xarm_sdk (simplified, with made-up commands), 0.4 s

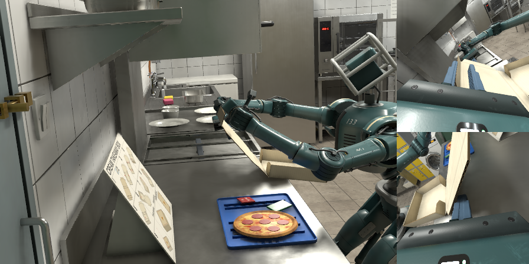R 561 -133 129, -5 87 -49, 99 -3 -15, 0. L 565 83 278, -1 -100 0, -66 1 -75, 26. Base. Camera 768 1796 575, -4 -98 -21, -100 5 -7
right.set_servo_cartesian([561.2, -132.9, 129.5, -162.6, -59.2, 73.2])
right.set_gripper_position(0)
left.set_servo_cartesian([564.5, 83.0, 277.7, -90.1, -41.0, 179.3])
left.set_gripper_position(202)
base.move(0.0, 0.0, 0.0)

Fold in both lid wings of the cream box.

right.set_servo_cartesian([561.1, -132.7, 129.6, -162.7, -59.1, 73.2])
left.set_servo_cartesian([566.7, 144.9, 268.6, -93.8, -53.8, 184.2])
left.set_gripper_position(264)
